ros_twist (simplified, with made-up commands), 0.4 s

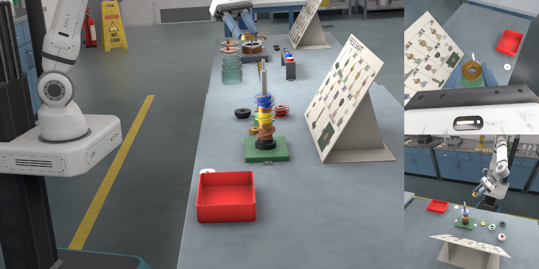R 642 60 1109, 55 -54 -64, -70 -72 0, 41. Camera 1006 -1502 1383, -29 90 -33, 96 29 -7

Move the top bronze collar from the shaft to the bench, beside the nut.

twist: {linear: {x: -0.133, y: 0.139, z: -0.138}, angular: {x: 0.00, y: 0.00, z: 0.00}}
gripper: {position: 0.029}
